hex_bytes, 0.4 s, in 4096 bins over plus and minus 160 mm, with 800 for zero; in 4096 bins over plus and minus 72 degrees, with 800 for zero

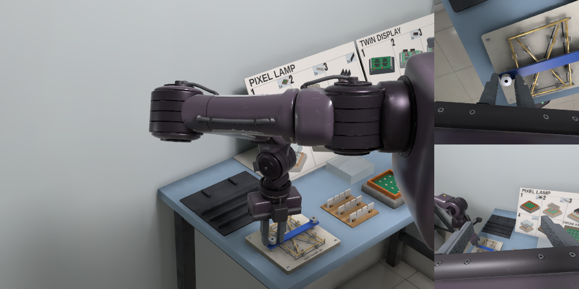R 428 528 1250, -81 37 46, 50 2 87, 110. L 122 945 1163, 0 100 0, 97 0 25, 26. Base. Camera 991, 0 51 86, 100 0 0

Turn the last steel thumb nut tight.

8008008008008008000008008008007FD8002D4C3B800800800
